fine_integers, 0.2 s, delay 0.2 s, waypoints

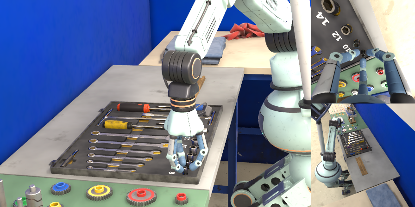R 202 573 839, 0 0 -100, -50 86 0, 20, tips 0 -18 147, 16 9 147, -15 9 147. Base. Camera -21 1704 1423, 23 -91 -34, -97 -23 -5
20193,57282,83876,8169,-30324,-21,1981,0,-1811,14655,1570,877,14654,-1532,870,14660,0,0,0

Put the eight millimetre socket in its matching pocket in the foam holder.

20193,57282,90876,8171,-30325,-28,6937,0,-4294,14657,3722,2108,14651,-3683,2100,14658,5,26,1
